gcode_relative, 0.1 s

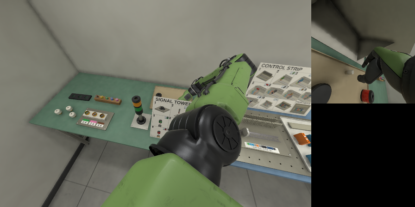R 250 -516 82, 53 7 -85, -5 100 5, 17, tips 15 24 124, 15 68 125, 6 44 75, -10 40 66. Base. Head -52 54. Camera 95 -58 724, 36 -46 -81, -79 -61 0

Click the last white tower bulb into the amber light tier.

G91 G1 X-0.5 Y0.2 Z2.4 A0.0 B0.0 C0.0 S17.0
